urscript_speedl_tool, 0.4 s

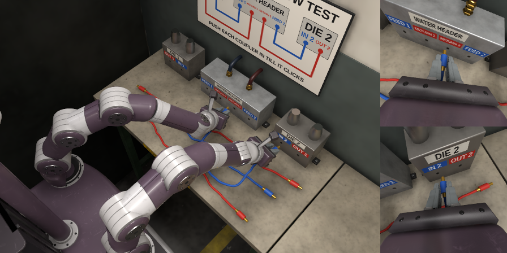R 244 1032 588, 61 67 43, 57 1 -82, 17. L 85 1030 752, 43 62 66, 84 0 -54, 17. Base. Camera 1117, -3 83 56, 100 4 0

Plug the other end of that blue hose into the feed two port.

speedl(in_tool([-0.025, 0.000, 0.041, 0.22, 0.12, -0.20]), a=5) # right
rq_move(255) # right
speedl(in_tool([-0.044, 0.134, 0.020, -0.32, 0.00, 0.25]), a=5) # left
rq_move(254) # left
set_base([0.000, 0.000, 0.000])
